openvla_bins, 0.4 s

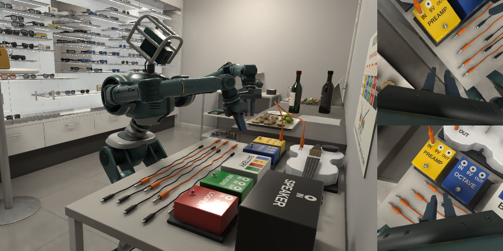R 223 12 1108, 38 87 32, 34 19 -92, 16. L 293 -56 1295, 0 100 3, -99 0 -14, 21. Base. Camera 1179, 4 -97 -22

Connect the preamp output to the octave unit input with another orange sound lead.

76 139 81 115 93 157 38 105 136 127 155 154 138 49 128 128 128
